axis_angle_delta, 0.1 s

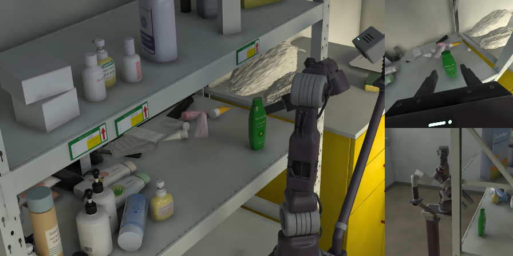R 357 -296 1232, 80 -22 -55, -26 -97 0, 63. Camera -519 1121 2068, 57 -67 -48, -78 -63 -5

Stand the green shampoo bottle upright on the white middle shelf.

position: -0.3 0.1 -0.1; rotation: 0.53 0.77 0.35 0.5
